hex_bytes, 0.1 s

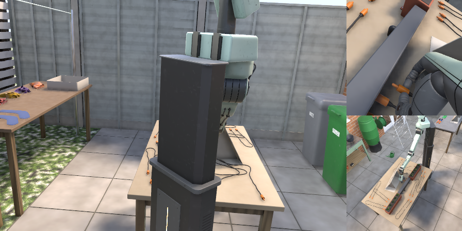R 195 767 1725, -14 94 -32, 7 33 94, 1, tips 22 41 128, 24 69 130, 8 54 76, -13 52 68. Base. Camera 803, 1 30 96, 100 -5 0

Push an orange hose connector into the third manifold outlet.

7FD813818800800800FFF800800800800800800800800800800800800800800800
